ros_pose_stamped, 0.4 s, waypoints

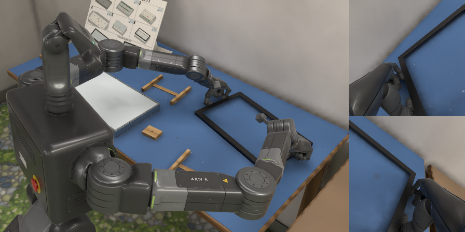R 694 -233 -1, 0 0 -100, 100 -1 0, 30, tips 15 16 107, 16 78 108, 6 43 74, -10 40 66, -22 39 59. L 696 157 0, 0 1 -100, -100 0 0, 30, tips 15 -16 107, 16 -79 108, 7 -43 74, -10 -40 66, -21 -39 60. Base. Camera -184 -799 971, 45 64 -63, 82 -58 0
right_pose: {position: {x: 0.6936, y: -0.2330, z: -0.0009}, orientation: {x: 0.710, y: 0.705, z: 0.000, w: 0.001}}
right_gripper: {position: 0.0304}
right_thumb: {thumb_x: 0.0150, thumb_y: 0.0156, thumb_z: 0.1070}
right_index: {index_x: 0.0158, index_y: 0.0784, index_z: 0.1077}
right_middle: {middle_x: 0.0063, middle_y: 0.0435, middle_z: 0.0743}
right_ring: {ring_x: -0.0099, ring_y: 0.0402, ring_z: 0.0661}
right_little: {little_x: -0.0216, little_y: 0.0394, little_z: 0.0593}
left_pose: {position: {x: 0.6962, y: 0.1566, z: -0.0005}, orientation: {x: -0.707, y: 0.707, z: 0.003, w: 0.002}}
left_gripper: {position: 0.0301}
left_thumb: {thumb_x: 0.0146, thumb_y: -0.0159, thumb_z: 0.1069}
left_index: {index_x: 0.0158, index_y: -0.0785, index_z: 0.1076}
left_middle: {middle_x: 0.0066, middle_y: -0.0434, middle_z: 0.0743}
left_ring: {ring_x: -0.0102, ring_y: -0.0402, ring_z: 0.0663}
left_little: {little_x: -0.0208, little_y: -0.0390, little_z: 0.0597}
base: {forward: 0.0000, left: 0.0000, turn_left: 0.000}

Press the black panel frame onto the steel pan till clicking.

right_pose: {position: {x: 0.6841, y: -0.2237, z: 0.0477}, orientation: {x: 0.712, y: 0.702, z: -0.001, w: 0.000}}
right_gripper: {position: 0.0305}
right_thumb: {thumb_x: 0.0168, thumb_y: 0.0155, thumb_z: 0.1070}
right_index: {index_x: 0.0158, index_y: 0.0785, index_z: 0.1068}
right_middle: {middle_x: 0.0063, middle_y: 0.0435, middle_z: 0.0744}
right_ring: {ring_x: -0.0099, ring_y: 0.0403, ring_z: 0.0663}
right_little: {little_x: -0.0214, little_y: 0.0394, little_z: 0.0593}
left_pose: {position: {x: 0.6898, y: 0.1567, z: 0.0482}, orientation: {x: -0.701, y: 0.713, z: 0.000, w: 0.003}}
left_gripper: {position: 0.0305}
left_thumb: {thumb_x: 0.0169, thumb_y: -0.0150, thumb_z: 0.1066}
left_index: {index_x: 0.0157, index_y: -0.0783, index_z: 0.1076}
left_middle: {middle_x: 0.0066, middle_y: -0.0441, middle_z: 0.0744}
left_ring: {ring_x: -0.0103, ring_y: -0.0403, ring_z: 0.0667}
left_little: {little_x: -0.0210, little_y: -0.0391, little_z: 0.0593}
base: {forward: -0.0001, left: -0.0001, turn_left: 0.000}
